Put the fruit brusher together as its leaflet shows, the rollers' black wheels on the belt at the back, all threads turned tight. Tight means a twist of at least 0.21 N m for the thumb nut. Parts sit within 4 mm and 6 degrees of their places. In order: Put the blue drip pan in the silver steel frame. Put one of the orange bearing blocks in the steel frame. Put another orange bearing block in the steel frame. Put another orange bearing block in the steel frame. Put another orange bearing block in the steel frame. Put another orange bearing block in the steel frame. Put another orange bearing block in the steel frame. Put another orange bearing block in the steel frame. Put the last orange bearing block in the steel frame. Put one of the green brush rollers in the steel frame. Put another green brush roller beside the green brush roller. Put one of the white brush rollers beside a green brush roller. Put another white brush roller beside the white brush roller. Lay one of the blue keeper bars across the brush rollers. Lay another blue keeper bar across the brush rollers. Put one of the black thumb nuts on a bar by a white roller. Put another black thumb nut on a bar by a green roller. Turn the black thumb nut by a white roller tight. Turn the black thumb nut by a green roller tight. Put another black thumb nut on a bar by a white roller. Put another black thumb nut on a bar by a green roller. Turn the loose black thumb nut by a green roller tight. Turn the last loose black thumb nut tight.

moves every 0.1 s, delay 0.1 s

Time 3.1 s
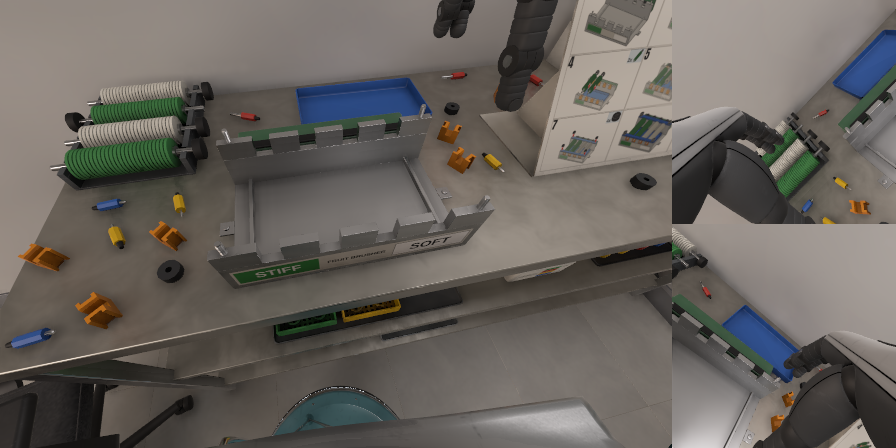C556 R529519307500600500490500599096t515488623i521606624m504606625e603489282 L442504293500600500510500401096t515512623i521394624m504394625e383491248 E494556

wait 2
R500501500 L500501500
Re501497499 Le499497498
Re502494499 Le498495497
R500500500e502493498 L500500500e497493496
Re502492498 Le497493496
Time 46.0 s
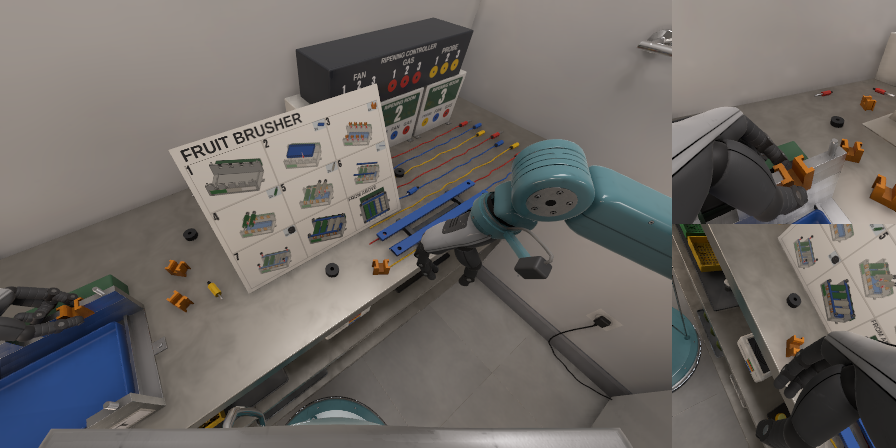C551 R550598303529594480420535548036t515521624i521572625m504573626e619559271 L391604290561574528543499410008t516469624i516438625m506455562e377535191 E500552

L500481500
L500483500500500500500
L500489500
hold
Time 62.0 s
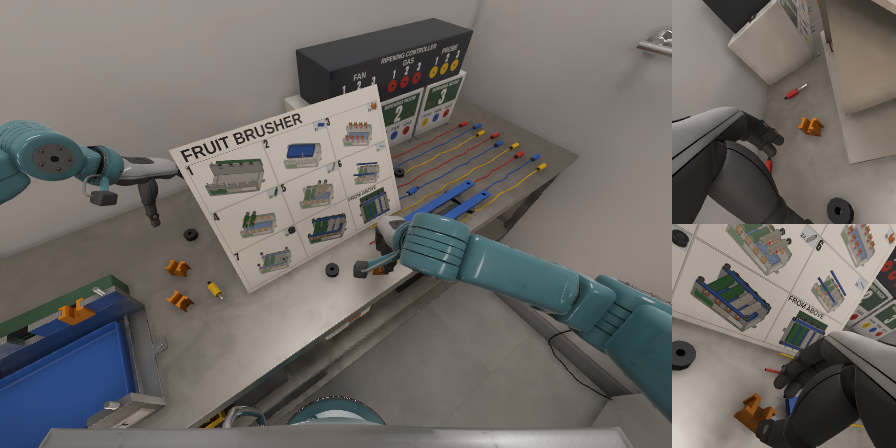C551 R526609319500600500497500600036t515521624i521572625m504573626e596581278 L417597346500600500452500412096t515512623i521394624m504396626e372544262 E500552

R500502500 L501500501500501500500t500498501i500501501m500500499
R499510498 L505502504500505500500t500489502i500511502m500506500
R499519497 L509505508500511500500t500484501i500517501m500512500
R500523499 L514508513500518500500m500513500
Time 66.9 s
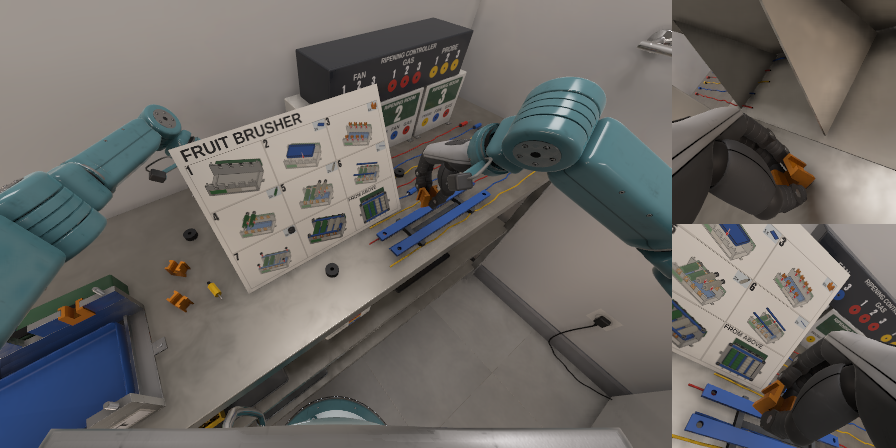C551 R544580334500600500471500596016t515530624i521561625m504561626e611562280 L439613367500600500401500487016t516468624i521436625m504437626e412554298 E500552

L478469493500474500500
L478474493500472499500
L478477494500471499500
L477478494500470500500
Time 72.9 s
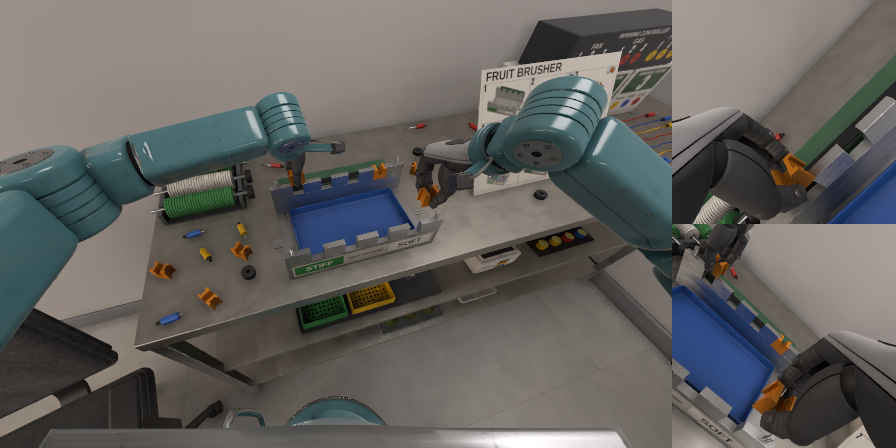C551 R544580334500600500471500596016t515530624i521561625m504561626e611562280 L479595364498600501524502403016t516468624i520436625m504437625e422548303 E500552

hold
hold
hold
L500500499499500500500
L500502499
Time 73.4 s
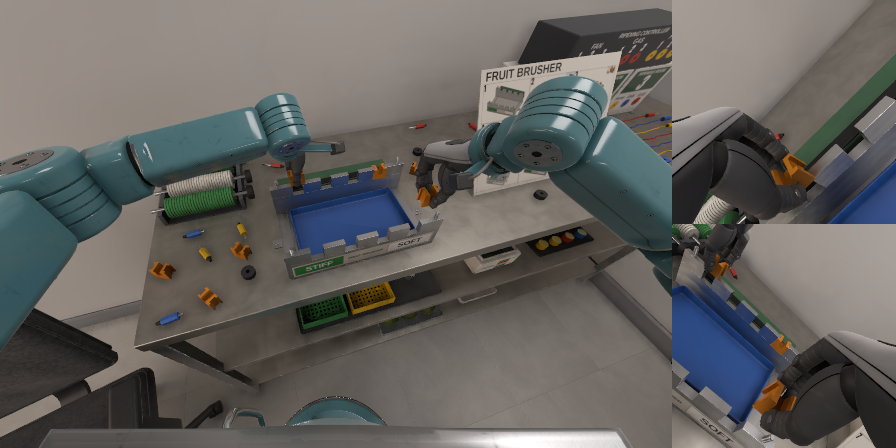C551 R544580334500600500471500596016t515530624i521561625m504561626e611562280 L479595364498600501524502403016t516468624i520436625m504437625e421548303 E500552

L500504500
L500505500
L500505500
L500506500
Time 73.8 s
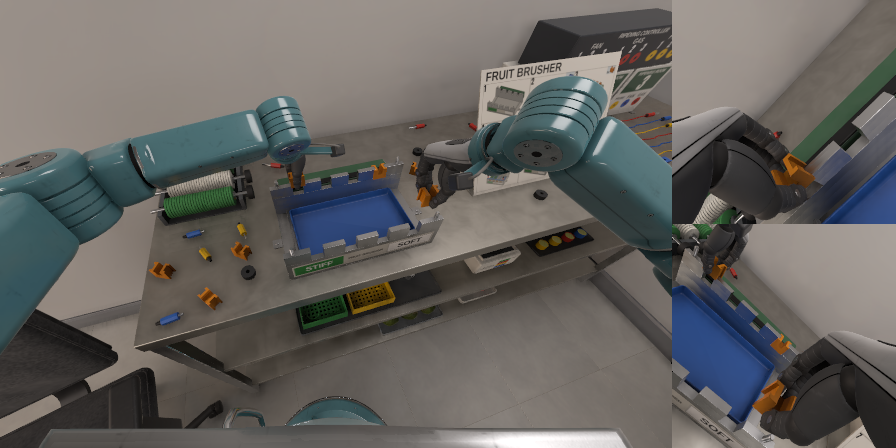C551 R544580334500600500471500596016t515530624i521561625m504561626e611562280 L478597364498600500524501403016t515468624i520436625m504437625e421549303 E500552

L500507500
L500506499
L500506499t502483494i500510497m500509496
L500505500
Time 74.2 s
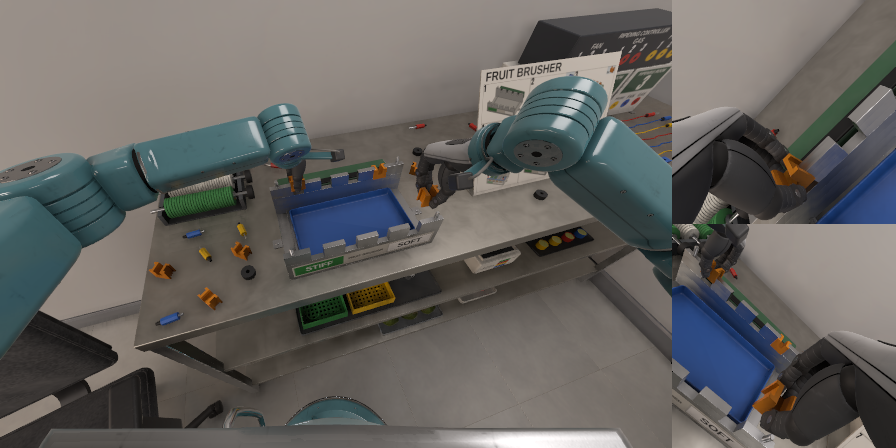C551 R544580334500600500471500596016t515530624i521561625m504561626e611562280 L478599364498600500524501403016t515468624i520436625m504437625e422550302 E500552

L500505500
L500506500
L500506500
L500506500
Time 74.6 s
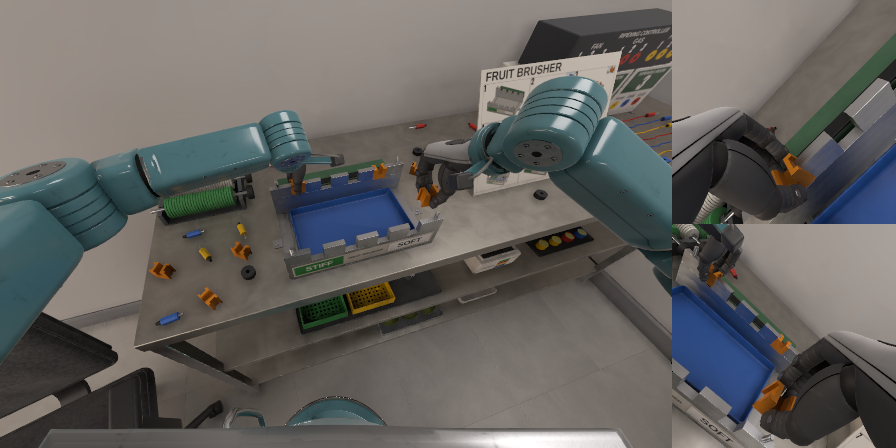C551 R544580334500600500471500596016t515530624i521561625m504561626e611562280 L478602364498600500524501403016t516468624i521436625m504437625e422551302 E500552

L500505500
L500503500
hold
hold
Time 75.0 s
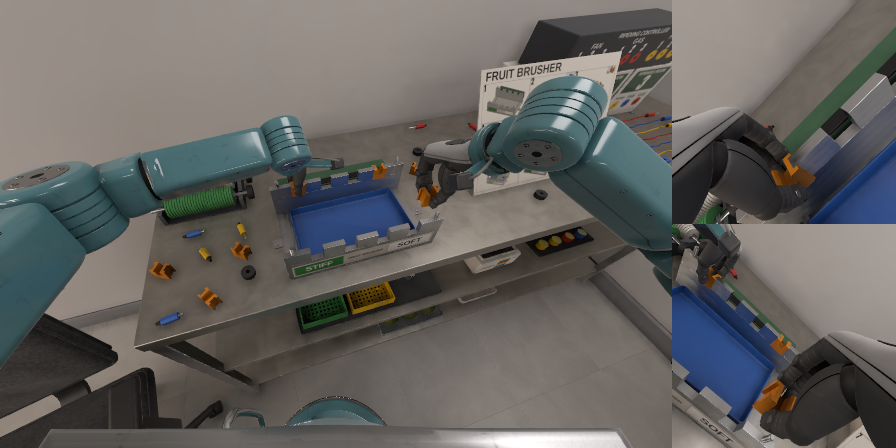C551 R544580334500600500471500596016t515530624i521561625m504561626e611562280 L478604364498600500524501403016t516468624i521437625m504437625e422552302 E500552

R498508500 Lt501491498i500505499m500504499
R497517500500499500500 Lt500501500i500501500m500501500
R496526500499498500500 Li500499500m500499500
R497530501 Lt500501500i500498500m500498500
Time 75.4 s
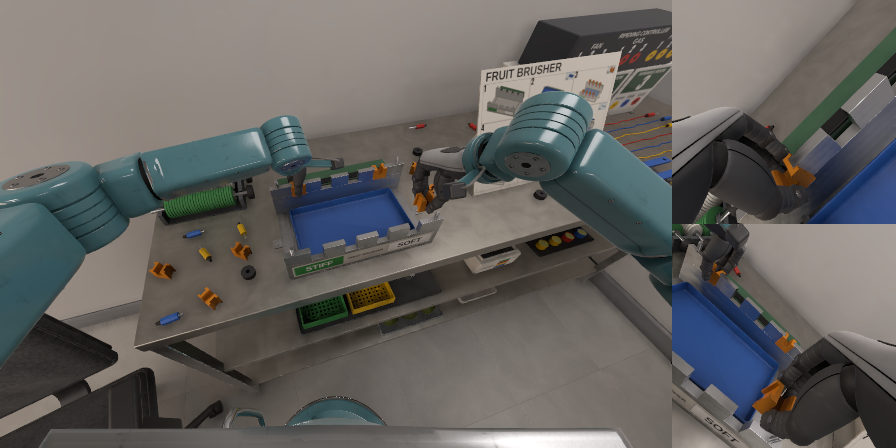C551 R543584334500600500470500595016t515530624i521561625m504561626e611563279 L478603364498600501524501403018t516470624i521436625m504437626e422552302 E500552

R498526501500499501500 Lt500501500i500498500m500498500
R499519500 L500498500t500502500i500497500m500497500
R499510499 L500486500500501501500t500505500i500496500m500496500
R500503500 L498472497500502501500t500503500i500498500m500498500
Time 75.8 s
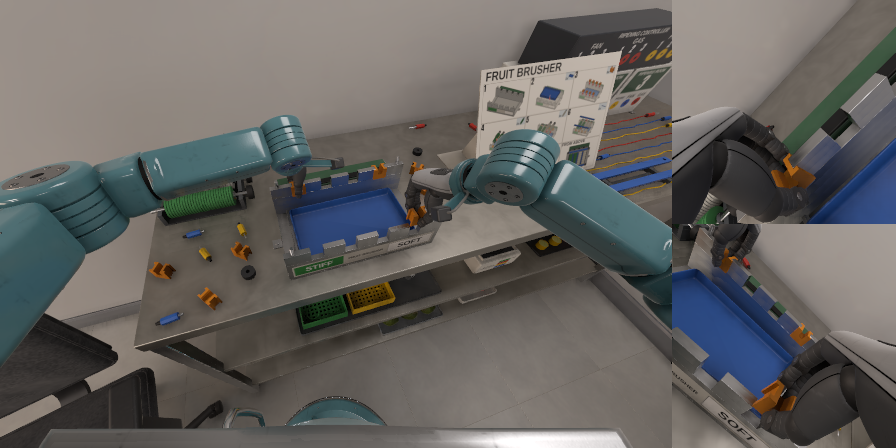C551 R542594334499600500469500595016t515530624i521561625m504561626e611568276 L478603364498600500524501403022t516471624i521433625m504434625e422552302 E500552

L488464486500507500500t499506500i500495500m500495500e475481496
L476462473500514499500i500497500e455480487
L466470462499520499500e442484476
L461480455499523499500t500502500
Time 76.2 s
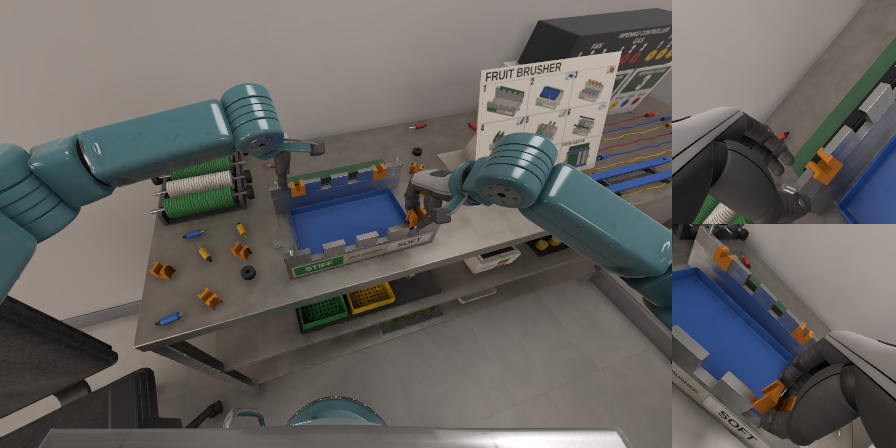C551 R543595334499600500469500595016t515530624i521561625m504561626e611568276 L471588356498600501509501400034t515477624i521428625m504429625e411546300 E500552

L459485453499525499500
L460490453499525499500
L465508458498521499500
L472527466498517499500
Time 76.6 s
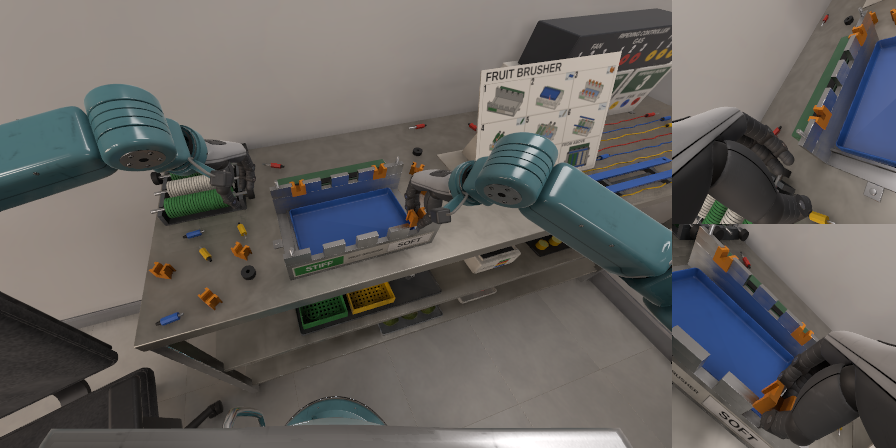C551 R543595334499600500469500595016t515530624i521561625m504561626e611568276 L456582339499600502478501403035t515478624i521428625m504428625e385542282 E500552

L483534480499511500500
L493530492
L498518498499501500500
hold
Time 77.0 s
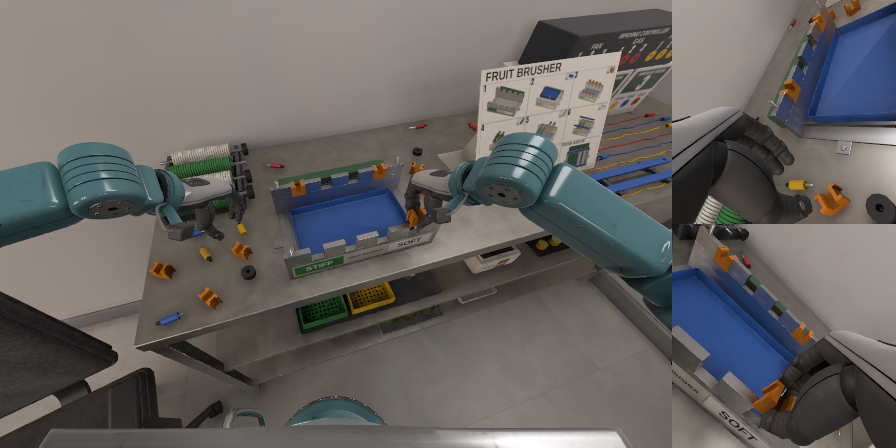C551 R543595334499600500469500595016t515530624i521561625m504561626e611568276 L448595329500600500461500408035t515478624i521428625m504428625e376545269 E500552

hold
hold
hold
R500502500
R500503499
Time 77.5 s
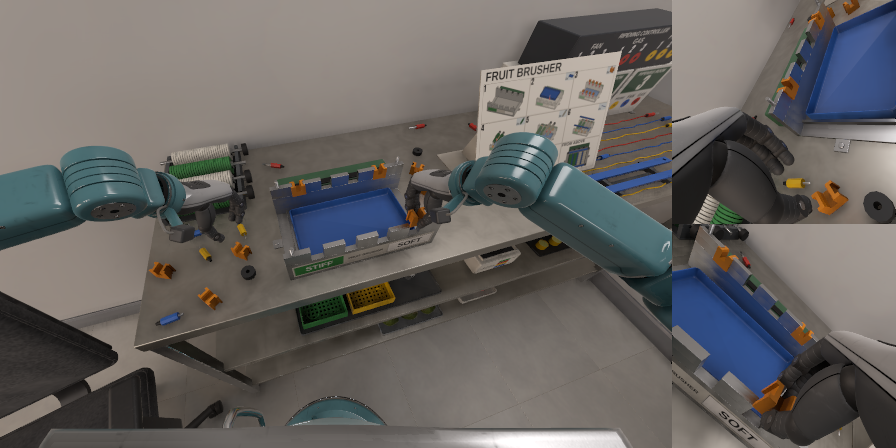C551 R543595334499600500469500595016t515530624i521561625m504561626e611568276 L448596329500600500461500408035t515478624i521428625m504428625e376545268 E500552

R500504499500499500500
R500505500
R500506500
R500506500
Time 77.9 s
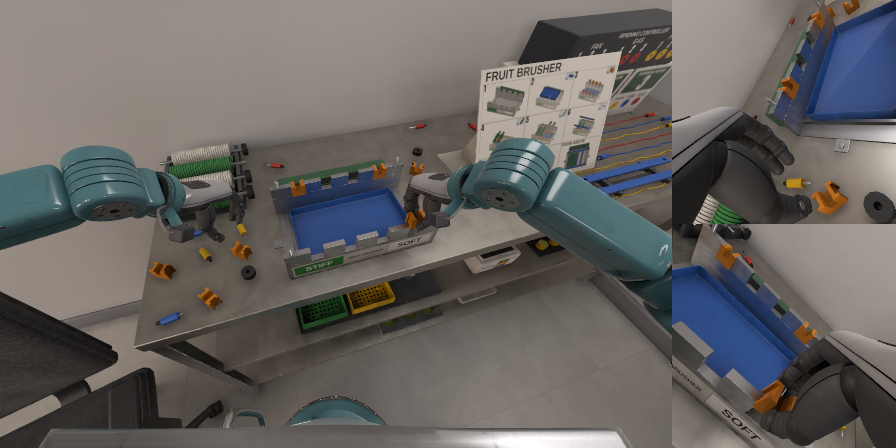C551 R542596334499600500468500595016t515530624i521561625m504561626e611569275 L448596329500600500461500408035t515478624i521428625m504428625e376545268 E500552

R500505500
R500505500
R500506500
R500506500
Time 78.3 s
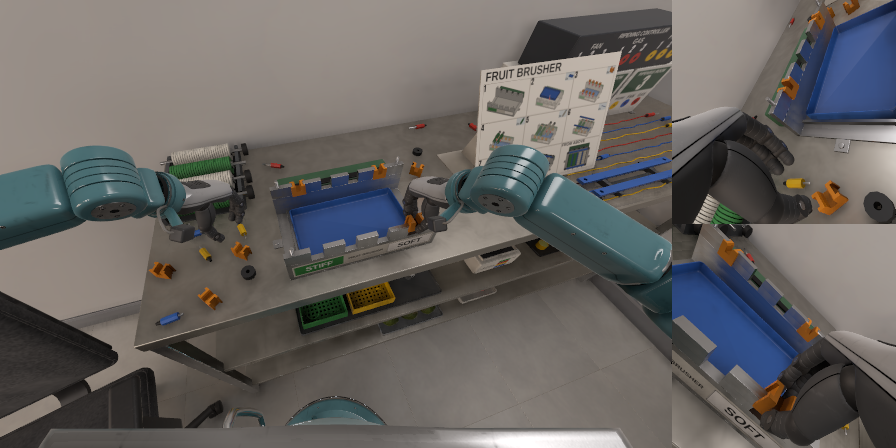C551 R542599334499600500468500595016t515530624i521561625m504561626e611570274 L448596329500600500461500408035t515478624i521428625m504428625e376545268 E500552

R500506500
R500506500
R500505500
R500505500t502519494i500489497m500494498
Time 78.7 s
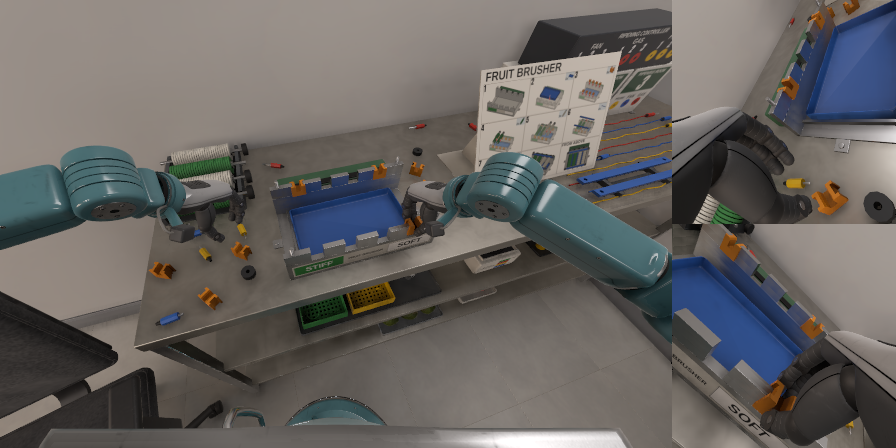C551 R542602334499600500468500595016t515530624i521561625m504561626e611571273 L448596329500600500461500408035t515478624i521428625m504428625e376545268 E500552

R500506500
R500506500
hold
hold
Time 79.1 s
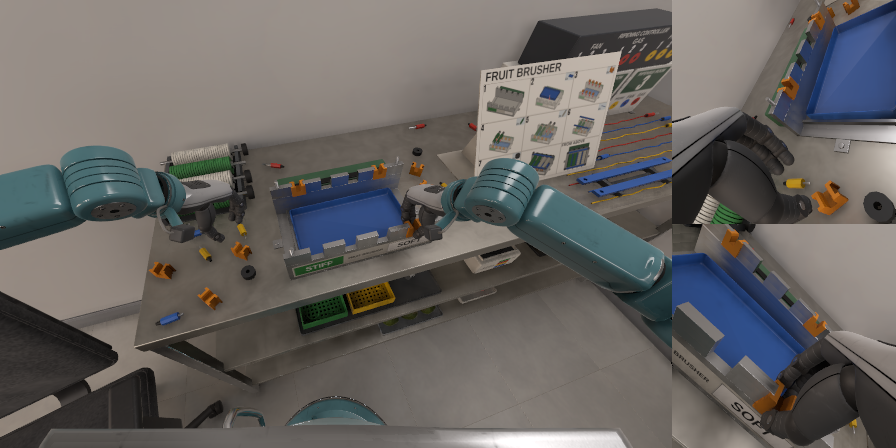C551 R542604334499600500468500595016t515530624i522561626m504561626e611572273 L448596329500600500461500408035t515478624i521428625m504428625e376545268 E500552

R500500500
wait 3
Rt501511497i500493498m500496499 L500513500
Rt500502500i500499500m500499500 L500526501
Rt500499500i500501500m500501500 L500530500
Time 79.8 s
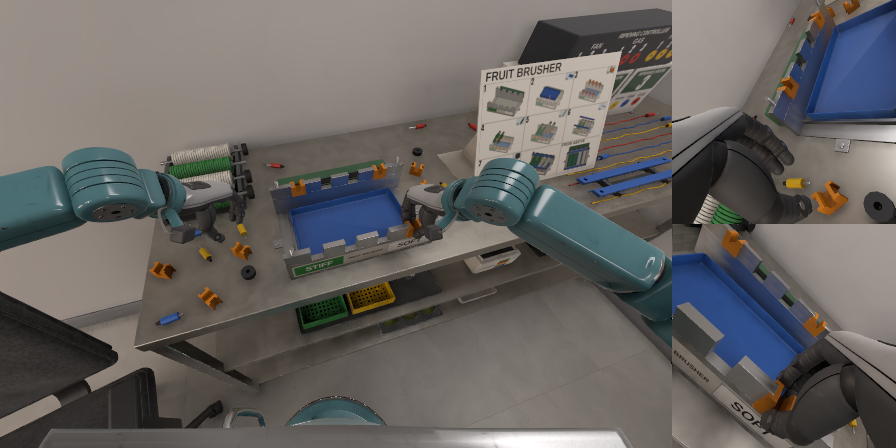C551 R542603334499600500468500595016t515530624i522562626m504562626e611571273 L448598329500600500461500408035t515478624i521428625m504428625e376546268 E500552

Rt500499500i500502500m500502500 L500526500
Rt500499500i500502500m500502500 L500516500
R500498500t500498500i500503500m500503500
R500487500t500494499i500507499m500507499
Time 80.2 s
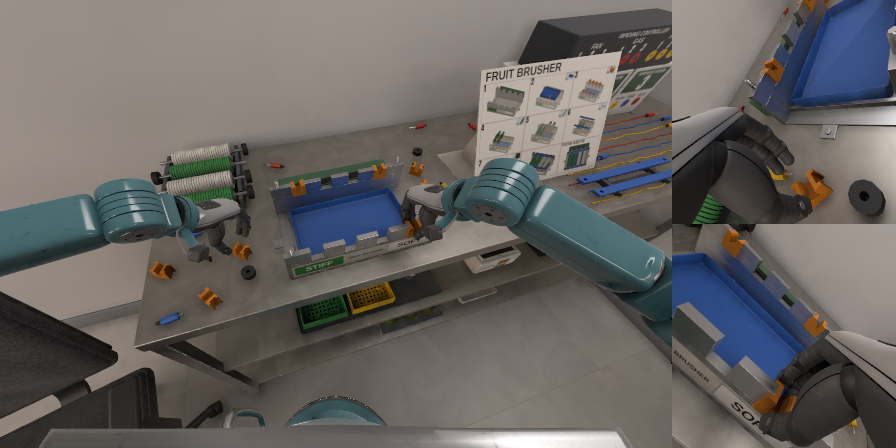C551 R542603334499600500468500595021t515528625i522564626m504564626e611572273 L448608329500600500461500408035t515478624i521428625m504428625e377550268 E500552

R500473501t500499499i499502499m500502499
R500457502500501500500t500495500i499505500m500505500
R501447506500504500500i500504500m500504500
R503455521500512499500i500504500
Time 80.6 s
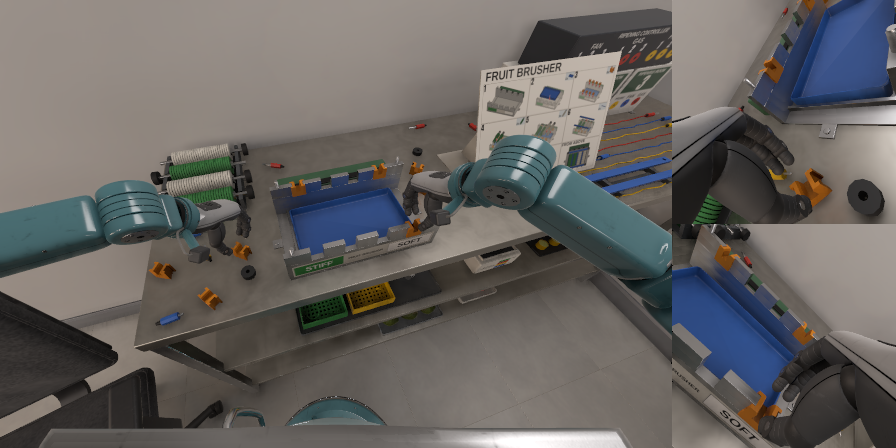C551 R542596334499600500468500595028t515525624i521568625m504568625e611568276 L448608329500600500461500408035t515478624i521428625m504428625e377550268 E500552

R505472537500521499500
R506497546500527500500
R507516548500528500500
R506521540500523499500
